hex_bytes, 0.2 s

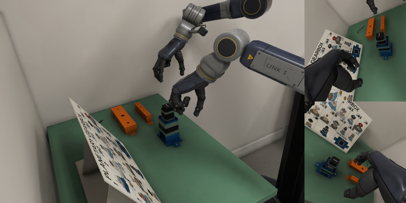R 41 363 879, 0 100 0, -91 0 -41, 80, tips 15 -1 125, 24 94 126, 7 94 125, -9 40 66, -22 40 59. L 75 370 617, 0 100 0, 88 0 -48, 30, tips 15 -24 124, 24 -70 125, 6 -69 125, -10 -40 66, -21 -40 60. Base. Camera 607, -4 47 88, 100 9 0

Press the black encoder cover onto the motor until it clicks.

77277F7E480080080029D8008008008008008008008008008008008008008008008067FF800800800800B06800800800800800800800800800800800800800800800800800800
